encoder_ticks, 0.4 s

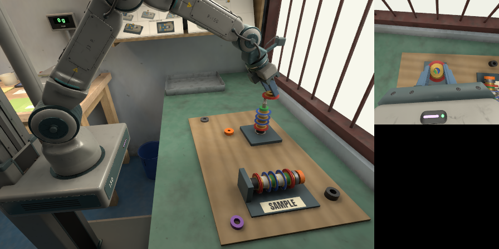R joints -17 35 -7 85 8 27 -5, 738 146 225, 53 11 -84, 20 -98 0, 33. Torso joints 514. Base. Camera 414 -494 521, 1 84 -54, 100 -6 -7
1853,2448,1965,3013,2138,2359,1992,33,514,0,0,2048

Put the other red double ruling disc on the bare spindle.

1842,2443,1975,3021,2134,2356,1987,1,514,0,0,2048
